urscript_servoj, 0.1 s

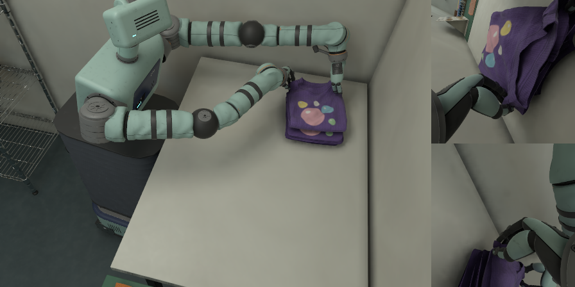R joints 104 1 -64 50 -113 43 140, 578 288 71, 41 25 -88, -4 97 25, 11, tips 13 28 105, 18 51 105, 3 52 106. L joints 98 38 -22 13 94 -96 -66, 751 327 77, 30 28 -91, -22 95 22, 11, tips 13 -28 104, 18 -51 105, 4 -51 105. Torso joints 145. Base. Camera 676 -770 1018, -22 58 -79, 94 35 0
servoj([1.8068, 0.0236, -1.1236, 0.8802, -1.9752, 0.7429, 2.4494]) # right
rq_move(220) # right
set_thumb([0.013, 0.028, 0.105]) # right
set_index([0.018, 0.051, 0.105]) # right
set_middle([0.003, 0.052, 0.106]) # right
servoj([1.7153, 0.6652, -0.3786, 0.2346, 1.6333, -1.6788, -1.1528]) # left
rq_move(222) # left
set_thumb([0.013, -0.028, 0.104]) # left
set_index([0.018, -0.051, 0.105]) # left
set_middle([0.004, -0.051, 0.105]) # left
set_torso([0.145])
set_base([0.000, 0.000, 0.0000])

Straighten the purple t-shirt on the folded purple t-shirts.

servoj([1.7952, 0.0247, -1.1132, 0.8885, -1.9778, 0.7165, 2.4519]) # right
rq_move(204) # right
set_thumb([0.013, 0.024, 0.105]) # right
set_index([0.018, 0.054, 0.105]) # right
set_middle([0.003, 0.054, 0.106]) # right
servoj([1.7396, 0.6550, -0.3780, 0.1954, 1.6049, -1.6795, -1.1784]) # left
rq_move(200) # left
set_thumb([0.013, -0.024, 0.105]) # left
set_index([0.018, -0.055, 0.106]) # left
set_middle([0.004, -0.054, 0.105]) # left
